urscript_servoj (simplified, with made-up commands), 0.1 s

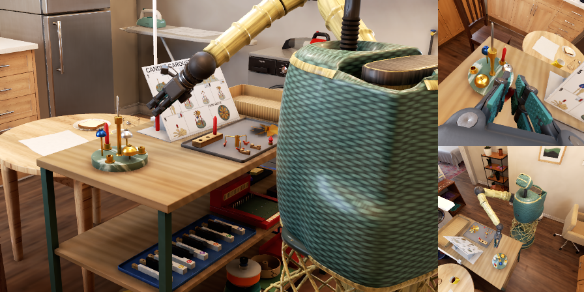R joints 126 18 56 119 54 46 97, 722 130 193, 66 32 -68, 44 -90 0, 13. Torso joints 586. Base. Camera -852 1111 708, 74 -59 -33, -62 -79 2
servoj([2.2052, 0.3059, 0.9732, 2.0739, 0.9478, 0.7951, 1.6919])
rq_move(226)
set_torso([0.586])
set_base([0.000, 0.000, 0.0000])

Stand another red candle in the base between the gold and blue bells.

servoj([2.2051, 0.2383, 1.0101, 2.0346, 0.9906, 0.7699, 1.6619])
rq_move(255)
set_base([0.000, 0.000, -0.0004])
